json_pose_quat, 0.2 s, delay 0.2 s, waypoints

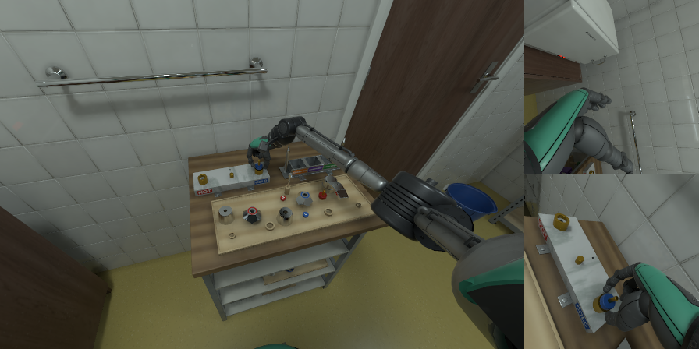R 662 -178 66, 1 0 -100, 84 55 1, 14, tips 5 26 124, 27 67 125, 7 45 70, -10 42 62, -22 41 56. L 246 471 440, 85 -50 17, -53 -75 41, 96, tips 15 12 123, 21 -106 124, 4 -106 125, -13 -107 122, -28 -104 102. Base. Head -16 38. Camera 125 -24 549, 69 -22 -69, -27 -96 3
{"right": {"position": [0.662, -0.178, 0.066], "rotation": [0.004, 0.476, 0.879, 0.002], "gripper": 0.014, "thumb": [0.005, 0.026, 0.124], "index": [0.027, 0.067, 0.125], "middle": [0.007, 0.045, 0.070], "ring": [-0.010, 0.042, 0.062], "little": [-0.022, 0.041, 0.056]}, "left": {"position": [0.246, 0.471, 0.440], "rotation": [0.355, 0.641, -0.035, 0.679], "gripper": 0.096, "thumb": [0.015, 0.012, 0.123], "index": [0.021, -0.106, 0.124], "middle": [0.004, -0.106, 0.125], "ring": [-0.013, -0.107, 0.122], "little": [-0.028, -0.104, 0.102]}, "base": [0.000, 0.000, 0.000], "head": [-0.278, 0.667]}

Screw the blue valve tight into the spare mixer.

{"right": {"position": [0.663, -0.178, 0.067], "rotation": [0.005, 0.479, 0.878, 0.003], "gripper": 0.000, "thumb": [0.010, 0.045, 0.122], "index": [0.024, 0.047, 0.121], "middle": [0.007, 0.045, 0.069], "little": [-0.021, 0.041, 0.055]}, "left": {"position": [0.246, 0.470, 0.441], "rotation": [0.355, 0.642, -0.035, 0.679]}, "base": [0.000, 0.000, -0.001], "head": [-0.276, 0.666]}
